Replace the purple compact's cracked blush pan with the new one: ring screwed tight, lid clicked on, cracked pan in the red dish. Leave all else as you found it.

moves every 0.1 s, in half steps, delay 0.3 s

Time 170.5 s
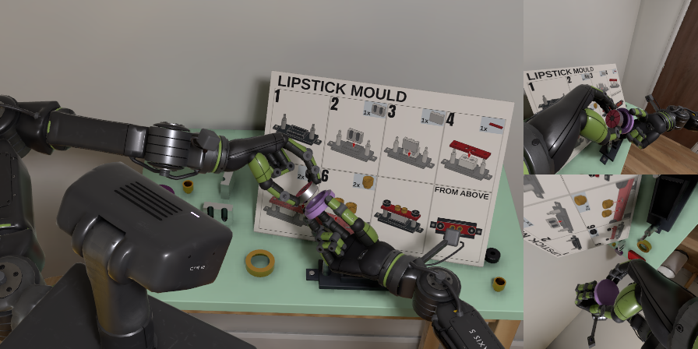C545 R527740471430443542464580549050t515514624i524578625m506578625r490543556l478542551e591746365 L517733476569562463436528428033t515478625i523431625m506430625r491459558l479460553e397725497

L403568519536522540500e439506470
L409578517534524539500e449512472
L416584516531524540500r500498499l500499499e462516479
L421590514529522539500e469516482
L435594510526522538500
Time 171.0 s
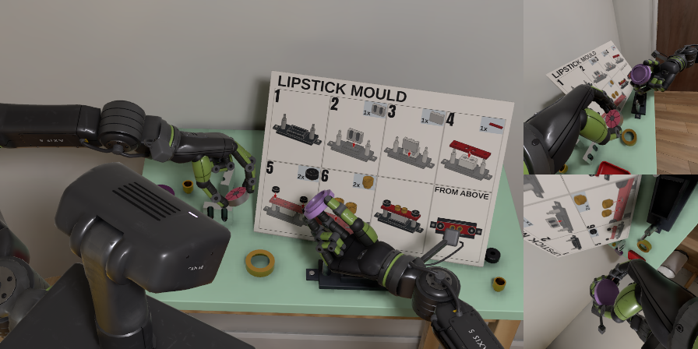C545 R527740471430443542465580549050t515514624i524578625m506578625r490543556l478542551e591746365 L490747484539590479417524449033t515478625i523431625m506430625r490458556l478459551e377721488

L448592505521520533500
L470578503514514525500
L487558500509506513500
L496532500504502506500
hold
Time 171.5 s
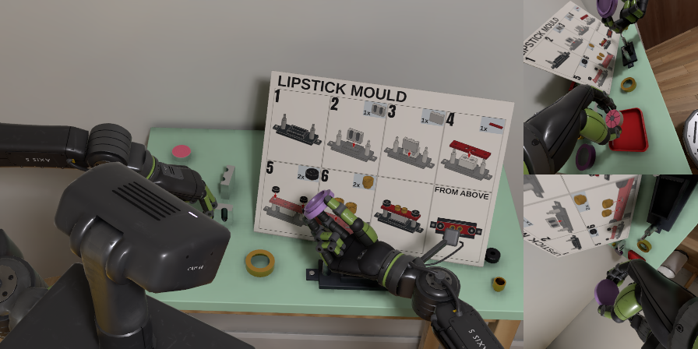C545 R527740471430443542465580549050t515514624i524578625m506578625r490543556l478542551e591746365 L472771488507600496405505469033t515478625i523431625m506430625r490457556l478458551e369726484

L501498498
hold
L499500497
L497512492503502499500
L496524487
L496524489
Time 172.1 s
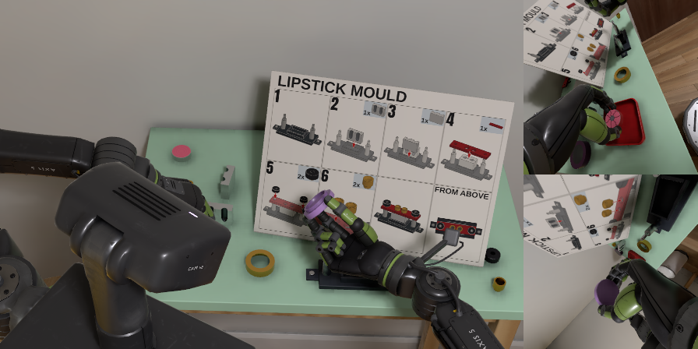C545 R527740471430443542465580549050t515514624i524578625m506578625r490543556l478542551e591746365 L470779488500600500404500472033t515478625i523431625m506430625r490457556l478458551e370728485

L498518495
L499512497
L500506500t500491498i500504499m500505499
Lt500497500i500501500m500502500
Lt500501500i500499500m500499500
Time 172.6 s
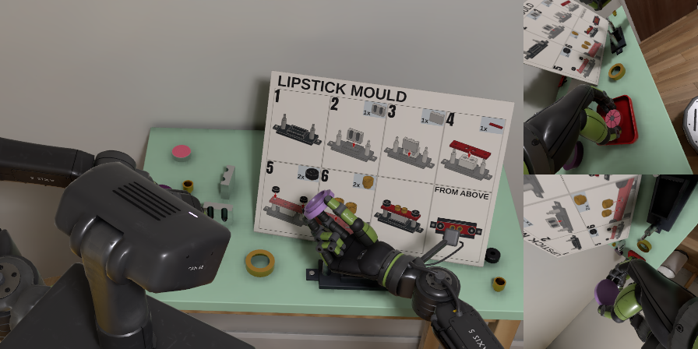C545 R527740471430443542465580549050t515514624i524578625m506578625r490543556l478542551e591746365 L469785487500600501404500472033t515478625i523431625m506430625r490457556l478458551e370730485

L499498497t500503500i500497500m500497500
Lt500505500i500495500m500495500
Lt500505500i500494500m500494500r500502504l500502504
Lt500502500m500496500r500501503l500501503
Lr500502506l501502506
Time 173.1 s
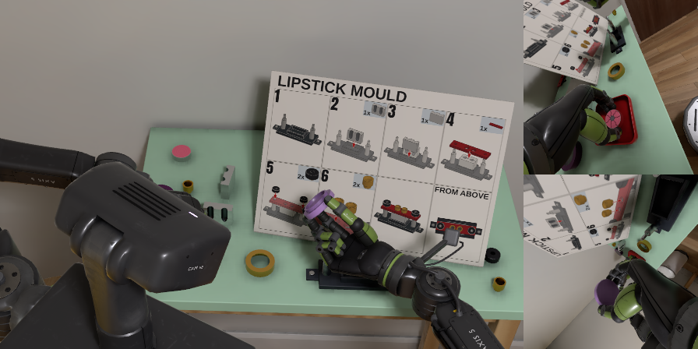C545 R527740471430443542465580549050t515514624i524578625m506578625r490543556l478542551e591746365 L470785487500600501404500472038t515481625i524428625m507428625r490457556l478458551e370730485

Lr500501504l500500503
Lr500500504l500500503
Lr500500502l500500502
L498494499r500500502
L498492499r500500502
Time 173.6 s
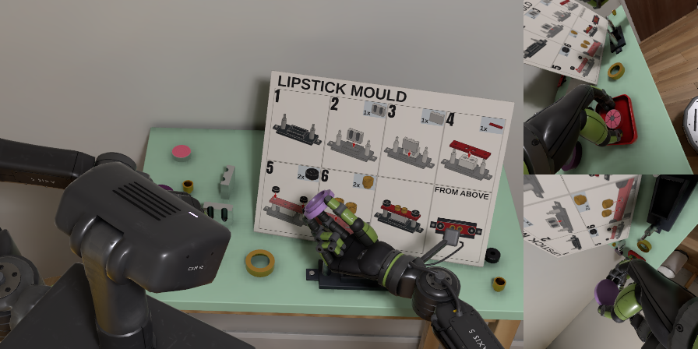C545 R527740471430443542465580549050t515514624i524578625m506578625r490543556l478542551e591746365 L470785487500600501404500472046t515484625i524423625m507423626r490459562l478460556e370730485

L498492499r500500502l501500501
Lr500501501
Lr500501501l500501501
Ll500501501
L501494498t500502500i500498500m500498500
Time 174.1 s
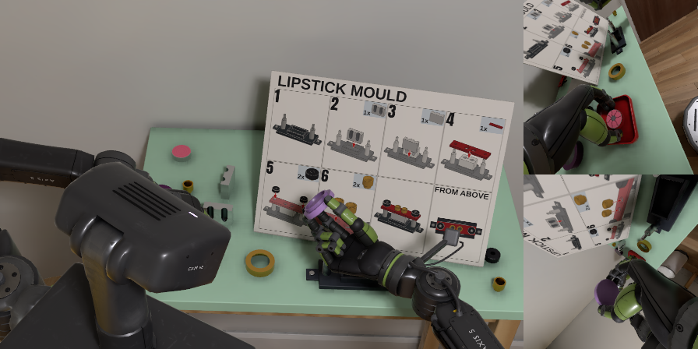C545 R527740471430443542465580549050t515514624i524578625m506578625r490543556l478542551e591746365 L469784487500600501404500472046t515484625i524423625m507423626r490459565l479460559e370730485

L499476502500496500500
L498456513500490500500
L495452549500478500500e499478497
L493462586500468500500
L491474607500464500500
L489482615500464500500
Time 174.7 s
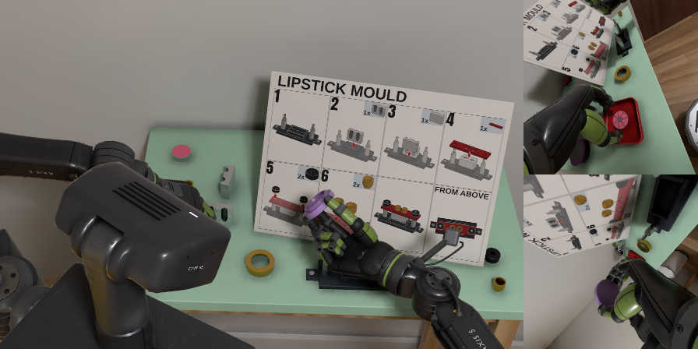C545 R527740471430443542465580549050t515514624i524578625m506578625r490543556l478542551e591746365 L469778489500600501406500467049t515485625i524422625m507421626r490460566l479461560e370729484

L490486618502464501500
L490492618502464501500
L490496618502464501500e531490518
L491500616502464501500
L492504610503464499500
